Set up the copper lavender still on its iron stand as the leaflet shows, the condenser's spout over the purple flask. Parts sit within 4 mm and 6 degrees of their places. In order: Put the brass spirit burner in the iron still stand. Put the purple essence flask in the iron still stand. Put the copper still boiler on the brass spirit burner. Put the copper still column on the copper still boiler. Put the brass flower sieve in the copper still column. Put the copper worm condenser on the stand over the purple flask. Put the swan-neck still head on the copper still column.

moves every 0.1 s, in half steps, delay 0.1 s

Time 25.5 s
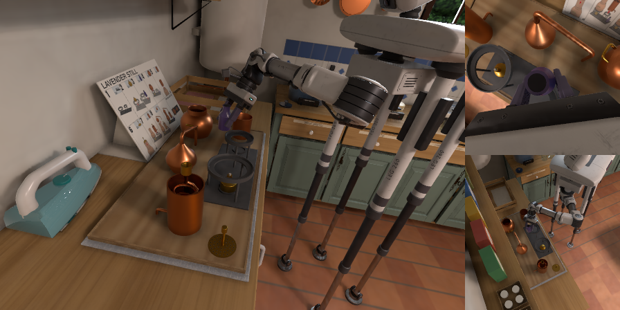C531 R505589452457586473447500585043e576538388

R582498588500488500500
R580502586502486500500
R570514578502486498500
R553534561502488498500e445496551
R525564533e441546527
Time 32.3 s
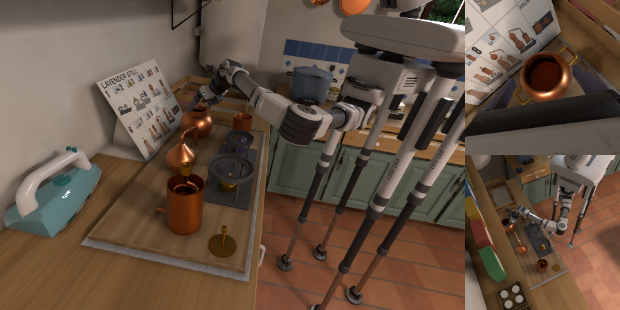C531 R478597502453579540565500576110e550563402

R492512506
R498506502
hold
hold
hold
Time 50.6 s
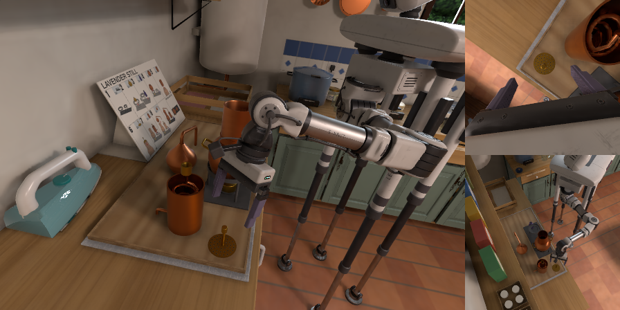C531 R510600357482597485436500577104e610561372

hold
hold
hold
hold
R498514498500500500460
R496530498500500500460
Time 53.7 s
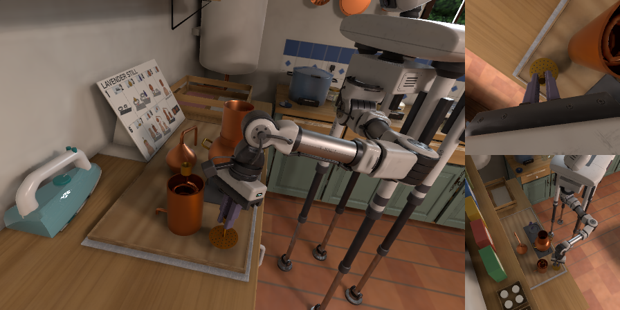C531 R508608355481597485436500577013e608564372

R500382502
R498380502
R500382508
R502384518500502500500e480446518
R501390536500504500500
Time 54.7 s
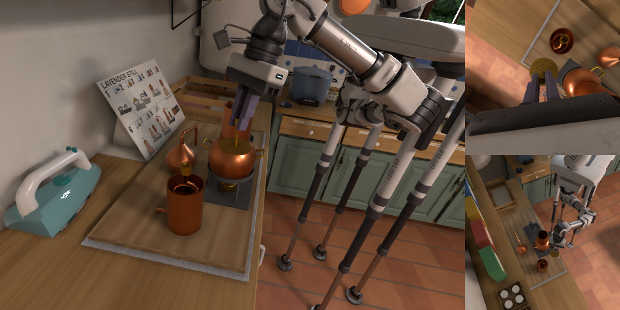C531 R508551370481597485440500580013e600535380

R506442604500510500500
R506442604500510500500
R506448602502510500500
R506456596502508500500
R504480582502506500500
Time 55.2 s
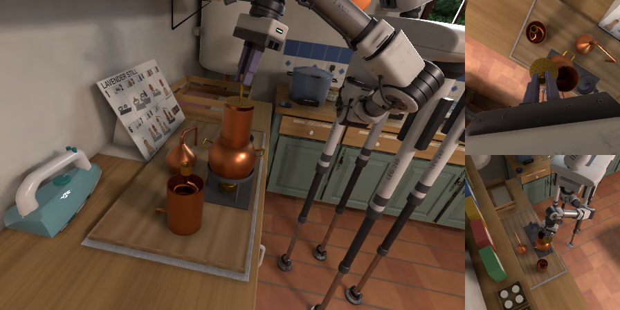C531 R510538393479597486446500584013e598526385

R503514560500506500500
R501538536e496518490
R502544516e496524486
R500532506
R500516500
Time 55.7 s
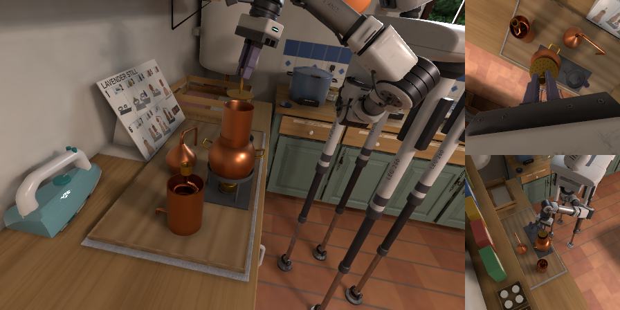C531 R511539409479597488450500587013e596526385

hold
hold
R502510500500500498500
R502522500
R502540500
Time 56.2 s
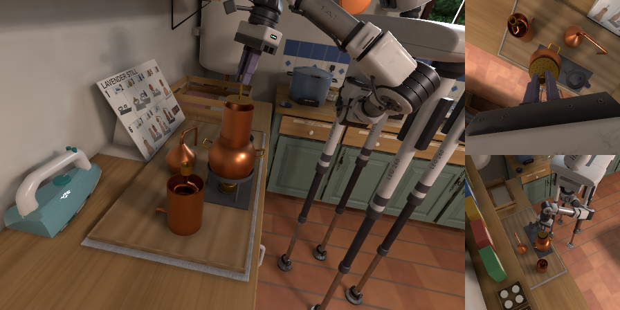C531 R511543409479597488450500587013e596528384

R500552500
R500560500
R500560500
R500558500
R500556500
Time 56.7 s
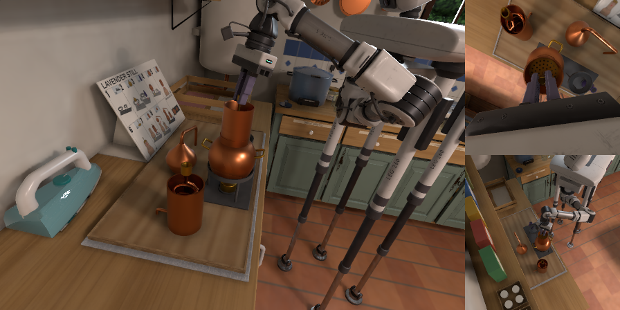C531 R511556409479597488450500587013e598534381

R500544500
R500532498
R502522500
R502516500
R500510500
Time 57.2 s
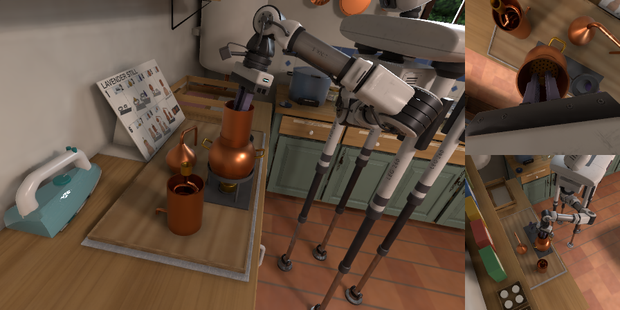C531 R511566409479597488450500587013e600539379

hold
hold
R500502500500500500512
hold
hold
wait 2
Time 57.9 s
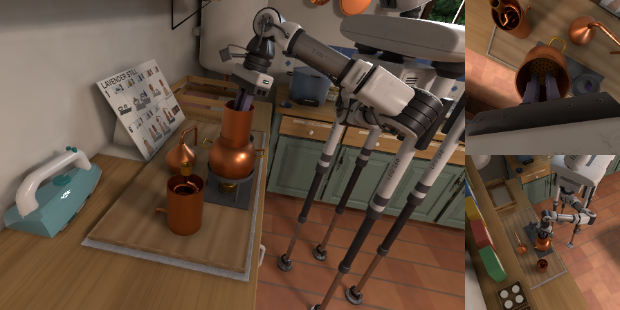C531 R511566409479597488450500587020e600539378

hold
R502488500
R506470502
R508446494498502504500
R508424480496506510500
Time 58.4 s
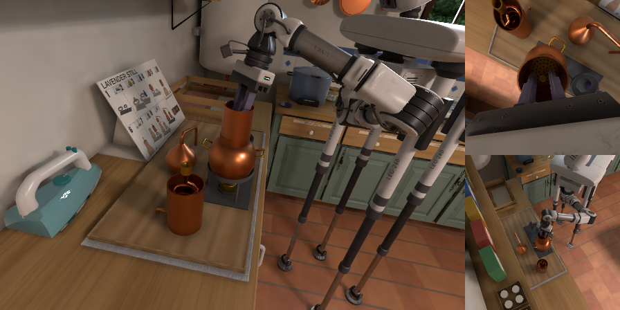C531 R512563409479597488450500587025e600538379

R503422450492510518500
R496438418487514528500e546518485
R484468396485516534500
R477498389483518534500
R470534405485514528500
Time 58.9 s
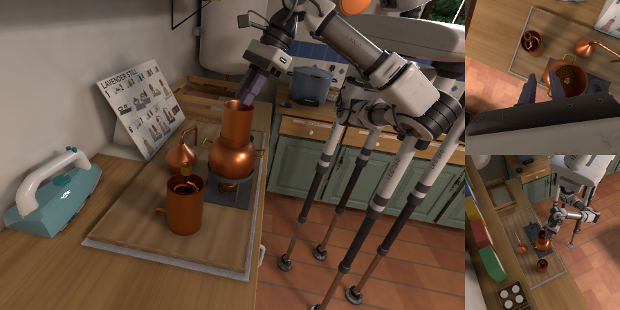C531 R511549395461591483459499591025e609539377

R466568431490510520500
R465592457494506512500
R467600475
R474588487
R482564494
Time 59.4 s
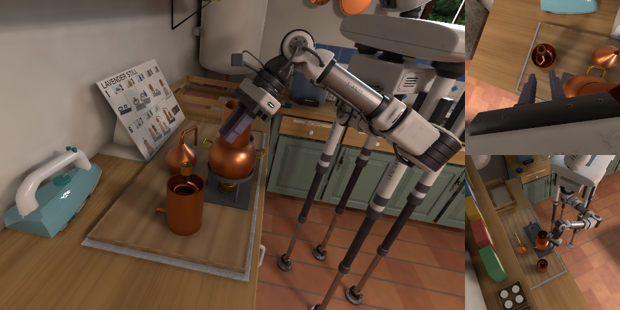C531 R502567378446582480466500594025e615555372

R490538498
hold
R498504500
R500500500
hold
R500502500500500500540
R494510498500500500540
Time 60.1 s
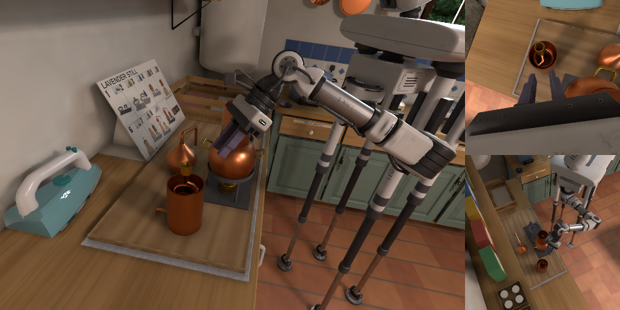C531 R500574378446582480466500594025e614560372

R486520494500500500540
R480528494500500500540
R480530494500500500540
R480530494500500500540
R480528494500500500540
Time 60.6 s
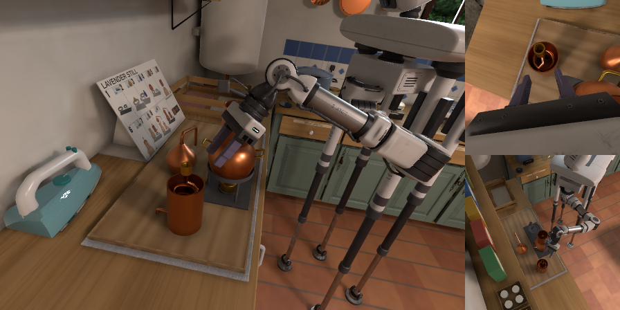C531 R497579377446582480466500594053e612562371

R480528494500500500540
R480528494500500500528
R482530494
R480530494
R480530492
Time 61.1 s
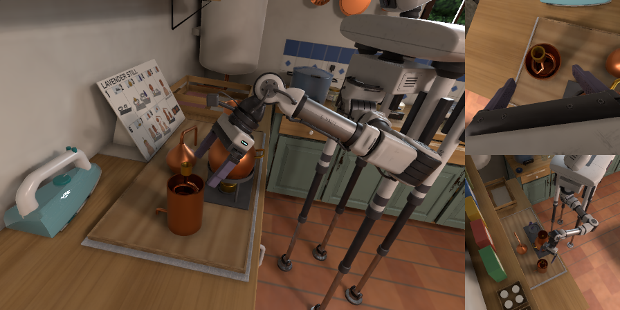C531 R492587375446582481466500594110e609565372

R480530494
R480530494
R478534493
R474542489
R470546489
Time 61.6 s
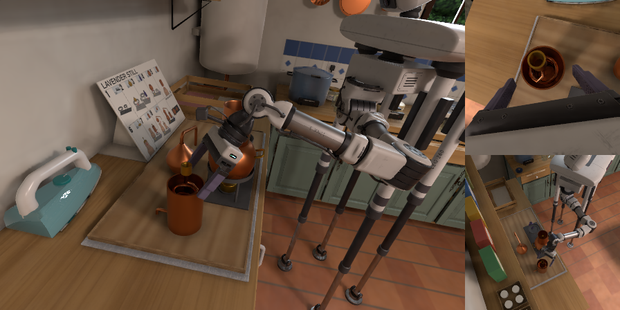C531 R487594373446582481466500594110e605569372

R474538489
R480528494
R490514496
R496506500
hold
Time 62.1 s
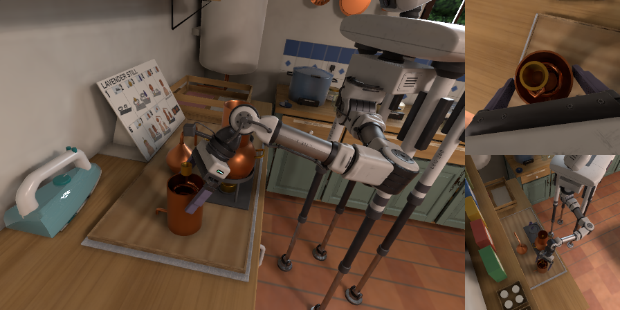C531 R481603371446582481466500594110e601573373

hold
R500500500500500500460
R500500500500500500460
R500500500500500500460
hold
R500500500500500500460
R500500500500500500490
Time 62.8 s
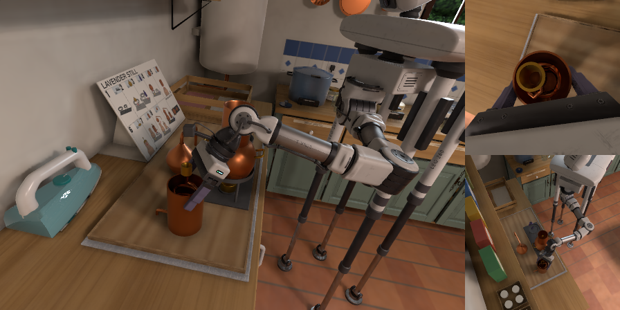C531 R481603371446582481466500594089e601573373

R500488500500500500490
R500468500500500500490
R500436500
R500408500
R502386500
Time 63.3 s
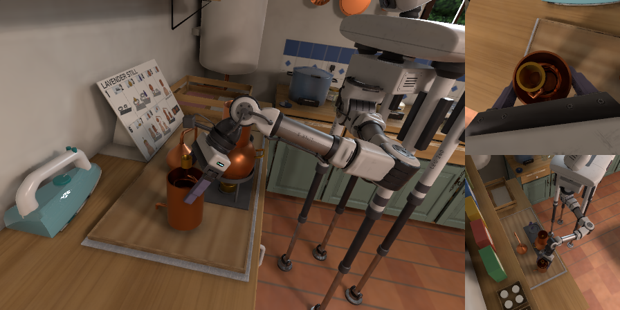C531 R481595371447582481466500594089e600570373

R502378502500500502500e482444508
R500376502
R500380502
R500378500
R502378502
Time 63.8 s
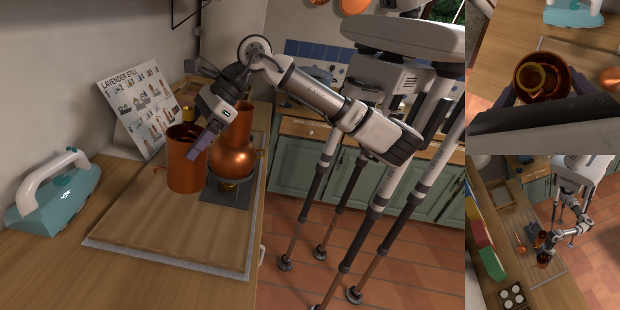C531 R481566371446582481466500594089e596555375

R504378508500504502500
R508380518498508502500
R513388532498516500500
R519396550500524500500
R525418565500534502500
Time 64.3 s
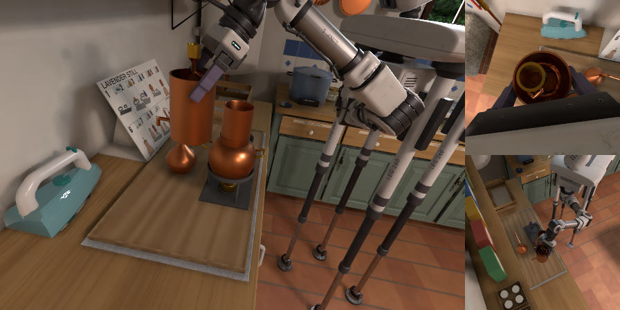C531 R483537376445582485474500597089e592539380

R530442573500538502500
R534466577500540500500
R534482579500540500500
R532492579500540500500
R532496579500540500500e496522492
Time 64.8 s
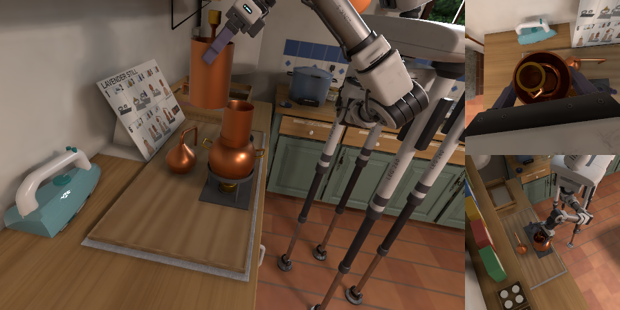C531 R491526395443582504507500600089e593536382

R534494581500542500500
R536496581500542500500
R536494579500542500500
R536494579500540500500
R534494579502540500500
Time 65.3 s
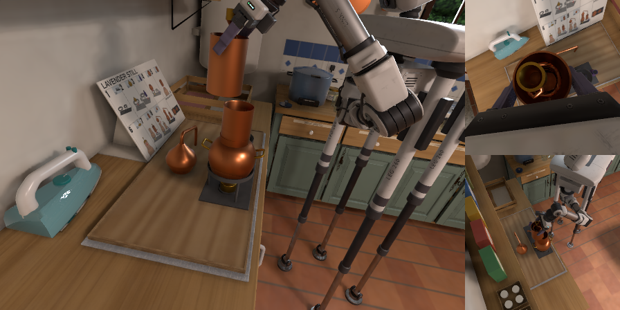C531 R499525412447582522538501592089e592540380

R536494579500540500500
R536496579500542500500
R538494579500542500500
R536500577502540498500e490496506
R538510577500540500500e492498504
